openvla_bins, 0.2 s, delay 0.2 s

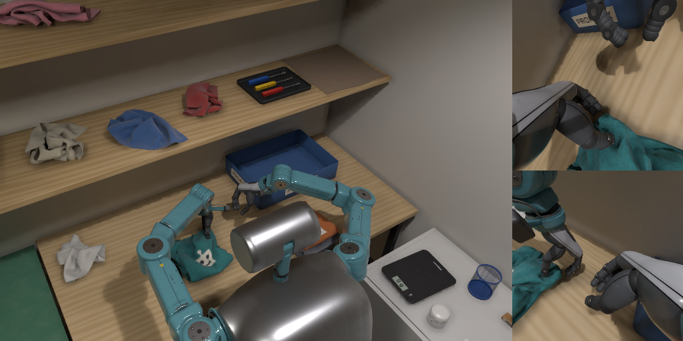R -60 142 1683, -33 87 37, -69 -49 53, 18, tips 15 30 124, 21 64 125, 4 63 125. L -179 222 1695, 0 92 40, 12 39 -91, 49, tips 15 -15 125, 21 -79 125, 4 -79 125. Base. Camera 1311, 4 -76 -65

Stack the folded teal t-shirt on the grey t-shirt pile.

127 128 129 131 132 128 126 128 126 128 128 130 128 128 130 128 127 116 119 130 127 127 128 128 128 128 128 128 128 128 128 128 128 128 128
